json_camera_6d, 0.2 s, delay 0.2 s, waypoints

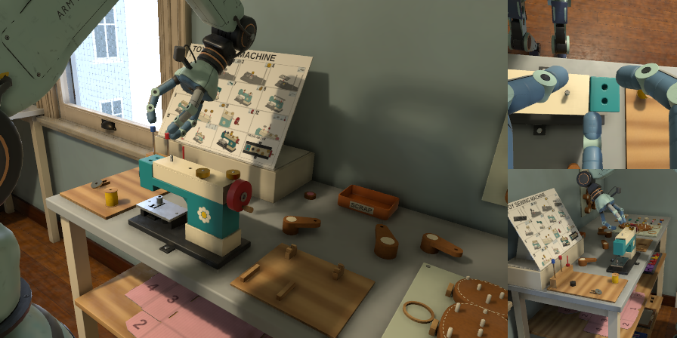R -174 -87 788, -53 83 -18, -55 -17 82, 46, tips 0 -31 147, 27 15 147, -27 16 146. Base. Camera 435, 5 -93 -37
{"arm": {"position": [-0.174, -0.087, 0.788], "rotation": [-0.651, -0.531, -0.542, -0.547, -0.167, 0.820], "gripper": 0.046, "thumb": [0.000, -0.031, 0.147], "index": [0.027, 0.015, 0.147], "middle": [-0.027, 0.016, 0.146]}, "base": [0.000, 0.000, 0.000]}

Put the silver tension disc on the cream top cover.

{"arm": {"position": [-0.225, -0.097, 0.828], "rotation": [-0.536, -0.272, -0.799, -0.805, -0.121, 0.581], "gripper": 0.047, "thumb": [0.000, -0.032, 0.147], "index": [0.027, 0.016, 0.147], "middle": [-0.028, 0.016, 0.147]}, "base": [0.000, 0.001, 0.000]}
